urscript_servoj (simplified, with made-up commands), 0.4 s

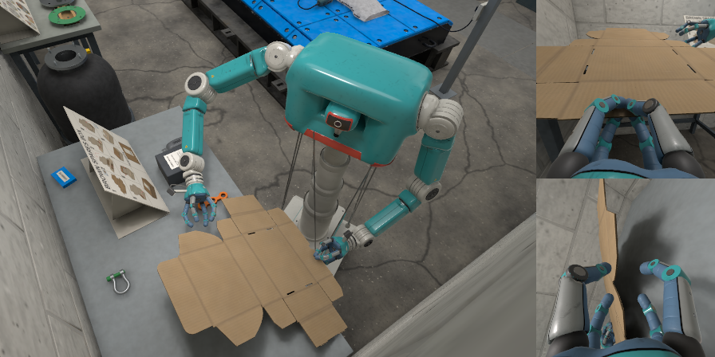R joints 36 57 -58 86 9 13 -107, 575 -241 951, 69 69 -22, -39 8 -92, 56, tips 0 -34 123, 34 0 123, 0 35 123, -34 0 123. L joints -5 15 -33 76 5 34 140, 414 129 810, 85 -52 12, -44 -56 70, 0, tips 0 5 122, 8 0 123, 0 -9 122, -9 0 123. Torso joints 527. Base. Camera 965 198 1953, -53 -28 -80, -52 85 5
right: servoj([0.6202, 1.0003, -1.0093, 1.4982, 0.1594, 0.2354, -1.8707])
right: rq_move(142)
right: set_thumb([0.000, -0.034, 0.123])
right: set_index([0.034, 0.000, 0.123])
right: set_middle([0.000, 0.035, 0.123])
right: set_ring([-0.034, 0.000, 0.123])
left: servoj([-0.0885, 0.2629, -0.5702, 1.3185, 0.0876, 0.5927, 2.4445])
left: rq_move(254)
left: set_thumb([0.000, 0.005, 0.122])
left: set_index([0.008, 0.000, 0.123])
left: set_middle([0.000, -0.009, 0.122])
left: set_ring([-0.009, 0.000, 0.123])
set_torso([0.527])
set_base([0.000, 0.000, 0.0000])

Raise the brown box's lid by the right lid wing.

right: servoj([0.6916, 0.9525, -1.0542, 1.4558, 0.1593, 0.2082, -1.8300])
right: set_index([0.035, 0.000, 0.123])
right: set_ring([-0.035, 0.000, 0.123])
left: servoj([-0.0909, 0.2673, -0.5729, 1.3277, 0.0929, 0.5623, 2.4549])
left: rq_move(255)
left: set_thumb([0.000, -0.021, 0.100])
left: set_index([-0.031, 0.000, 0.082])
left: set_middle([0.000, 0.028, 0.085])
left: set_ring([0.030, 0.000, 0.084])
set_base([0.000, 0.000, -0.0002])
